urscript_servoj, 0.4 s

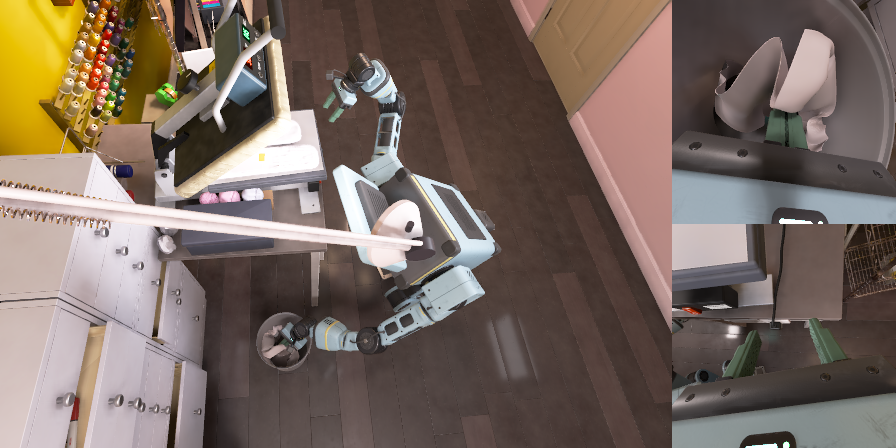R joints 120 129 -12 109 127 -110 13, 257 -513 917, 52 -7 -85, -13 -99 0, 62. L joints 100 5 -95 47 -153 42 102, 721 62 214, 56 -3 -83, 36 -89 28, 2. Torso joints 25. Camera 727 413 1986, -24 -40 -88, -90 42 5
servoj([2.0946, 2.2459, -0.2171, 1.9052, 2.2092, -1.9157, 0.2202]) # right
rq_move(111) # right
servoj([1.7496, 0.0884, -1.6530, 0.8233, -2.6719, 0.7311, 1.7814]) # left
rq_move(251) # left
set_torso([0.025])

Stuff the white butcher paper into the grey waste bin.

servoj([1.7237, -0.0192, -1.6464, 0.5458, -2.5565, 0.5612, 1.6056]) # left
rq_move(255) # left
